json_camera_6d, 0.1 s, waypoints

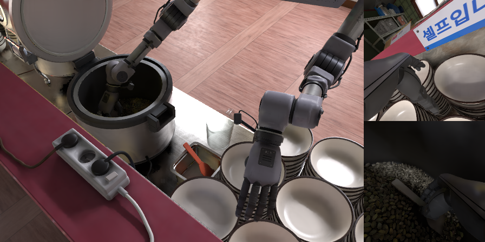R -283 -3 1396, 21 66 72, -62 66 -43, 15, tips 15 31 124, 22 61 125, 5 61 125, -12 43 55, -28 40 51. L 156 179 772, -11 80 58, 27 -54 80, 96, tips 15 12 123, 26 -105 124, 5 -106 125, -16 -106 122, -40 -102 103. Camera 1123, -4 -67 -74
{"right": {"position": [-0.283, -0.003, 1.396], "rotation": [0.757, 0.354, -0.549, -0.619, 0.658, -0.429], "gripper": 0.015, "thumb": [0.015, 0.031, 0.124], "index": [0.022, 0.061, 0.125], "middle": [0.005, 0.061, 0.125], "ring": [-0.012, 0.043, 0.055], "little": [-0.028, 0.040, 0.051]}, "left": {"position": [0.156, 0.179, 0.772], "rotation": [-0.958, -0.241, 0.157, 0.267, -0.543, 0.796], "gripper": 0.096, "thumb": [0.015, 0.012, 0.123], "index": [0.026, -0.105, 0.124], "middle": [0.005, -0.106, 0.125], "ring": [-0.016, -0.106, 0.122], "little": [-0.040, -0.102, 0.103]}}

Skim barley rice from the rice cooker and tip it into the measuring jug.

{"right": {"position": [-0.285, -0.010, 1.400], "rotation": [0.791, 0.408, -0.456, -0.599, 0.672, -0.436], "gripper": 0.000, "thumb": [0.017, 0.047, 0.120], "index": [0.021, 0.052, 0.122], "middle": [0.005, 0.054, 0.122], "ring": [-0.012, 0.042, 0.056], "little": [-0.027, 0.039, 0.051]}, "left": {"position": [0.156, 0.179, 0.773], "rotation": [-0.957, -0.243, 0.158, 0.269, -0.543, 0.795], "gripper": 0.096, "thumb": [0.015, 0.012, 0.123], "index": [0.026, -0.105, 0.124], "middle": [0.005, -0.106, 0.125], "ring": [-0.016, -0.106, 0.122], "little": [-0.040, -0.102, 0.103]}}
